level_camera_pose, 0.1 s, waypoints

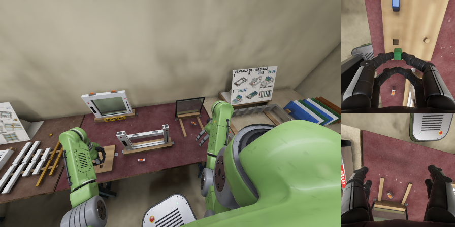R 238 635 362, 0 100 0, -90 0 -43, 126, tips 18 -74 147, 18 74 147, -18 74 147, -18 -74 147. L -421 693 250, 0 100 0, -19 0 98, 11, tips 19 12 146, 18 -15 146, -18 -5 143, -18 4 143. Base. Camera 797, 0 75 66, 100 0 0
R560659340500600500410500457126t500500500i500500500m500500500r500500500 L395673312500600500481500598011t500500500i500500500m500500500r500500500 B500500500

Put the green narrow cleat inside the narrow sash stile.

R560659341500600500410500457126 L404650321501600499482501598000t500476487i500536479m500526484r500473483
